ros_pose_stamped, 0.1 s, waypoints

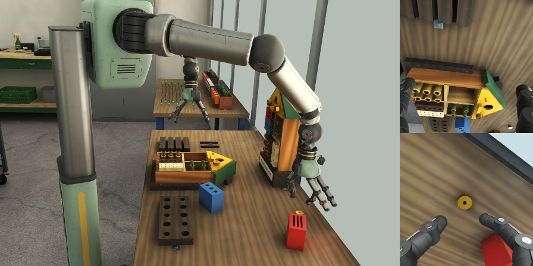R 561 -443 78, -1 -4 -100, 27 -96 4, 41, tips 0 -34 145, 23 103 129, 0 24 146, -23 102 129. L 426 184 183, -9 -30 -95, 96 -28 0, 126, tips 0 76 145, 23 -102 130, 0 -74 147, -23 -102 129. Base. Camera -209 -1212 659, 41 85 -33, 90 -43 4
right_pose: {position: {x: 0.5614, y: -0.4428, z: 0.0776}, orientation: {x: 0.991, y: 0.136, z: -0.008, w: 0.020}}
right_gripper: {position: 0.0409}
right_thumb: {thumb_x: 0.0000, thumb_y: -0.0344, thumb_z: 0.1451}
right_index: {index_x: 0.0230, index_y: 0.1026, index_z: 0.1291}
right_middle: {middle_x: 0.0000, middle_y: 0.0242, middle_z: 0.1464}
right_ring: {ring_x: -0.0230, ring_y: 0.1025, ring_z: 0.1293}
left_pose: {position: {x: 0.4256, y: 0.1835, z: 0.1826}, orientation: {x: 0.792, y: 0.591, z: -0.124, w: 0.094}}
left_gripper: {position: 0.1261}
left_thumb: {thumb_x: 0.0000, thumb_y: 0.0755, thumb_z: 0.1454}
left_index: {index_x: 0.0230, index_y: -0.1021, index_z: 0.1296}
left_middle: {middle_x: 0.0000, middle_y: -0.0738, middle_z: 0.1466}
left_ring: {ring_x: -0.0230, ring_y: -0.1024, ring_z: 0.1292}
base: {forward: 0.0000, left: 0.0000, turn_left: 0.000}

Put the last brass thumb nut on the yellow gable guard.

right_pose: {position: {x: 0.5608, y: -0.4429, z: 0.0622}, orientation: {x: 0.985, y: 0.170, z: 0.003, w: 0.019}}
right_gripper: {position: 0.0370}
right_thumb: {thumb_x: 0.0000, thumb_y: -0.0321, thumb_z: 0.1452}
right_index: {index_x: 0.0230, index_y: 0.1018, index_z: 0.1289}
right_middle: {middle_x: 0.0000, middle_y: 0.0268, middle_z: 0.1459}
right_ring: {ring_x: -0.0230, ring_y: 0.1017, ring_z: 0.1291}
left_pose: {position: {x: 0.4255, y: 0.1825, z: 0.1822}, orientation: {x: 0.793, y: 0.589, z: -0.124, w: 0.091}}
left_thumb: {thumb_x: 0.0000, thumb_y: 0.0760, thumb_z: 0.1445}
left_index: {index_x: 0.0230, index_y: -0.1023, index_z: 0.1294}
left_middle: {middle_x: 0.0000, middle_y: -0.0743, middle_z: 0.1461}
left_ring: {ring_x: -0.0230, ring_y: -0.1025, ring_z: 0.1291}
base: {forward: -0.0003, left: 0.0005, turn_left: 0.000}
